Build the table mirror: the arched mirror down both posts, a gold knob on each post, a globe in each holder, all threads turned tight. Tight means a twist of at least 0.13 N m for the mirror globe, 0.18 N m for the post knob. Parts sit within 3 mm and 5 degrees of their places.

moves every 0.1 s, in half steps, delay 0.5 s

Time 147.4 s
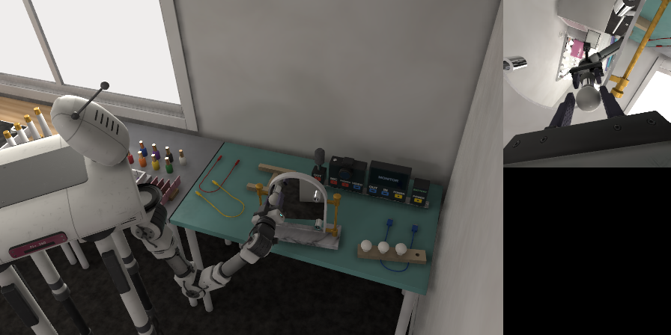C541 R500793546524500597424562519047e421856497

R500500500467500377500
R500500500468500376500
R500500500468500376500
R500500500467500377500e499500507
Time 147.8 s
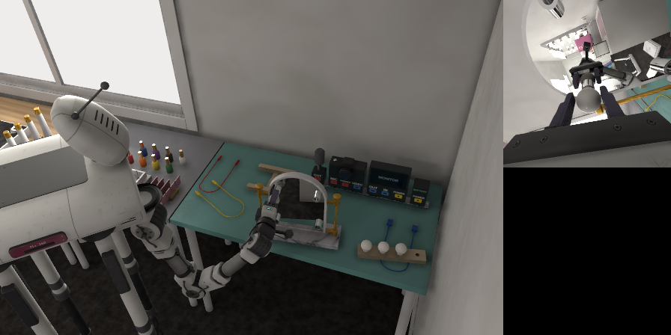C541 R500793546524501597507600497047e421856497

R500500500467500377500
R500500500467500377500
R500500500467500377500
R500500500467500377500
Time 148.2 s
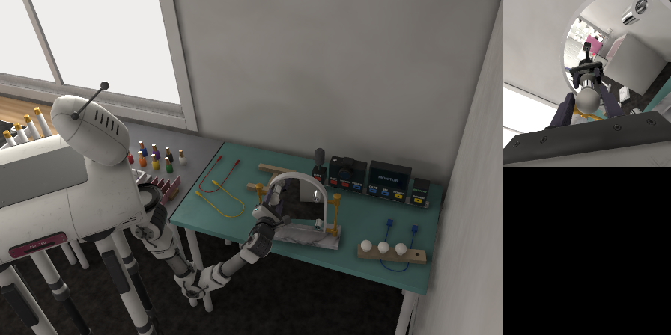C541 R500793546524500597572567482047e421856497

R500500500467500377500
R500500500467500377500
R500500500467500377500
R500500500467500377500
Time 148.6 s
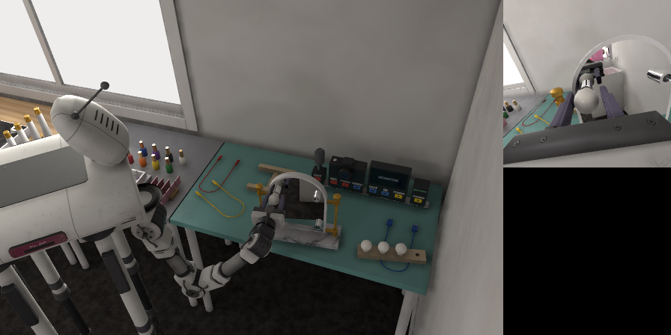C541 R500793546525500597596486476047e421856498

R500500500467500377500
R500500500468500386496
R500500500480500426500
R500500500492500468500
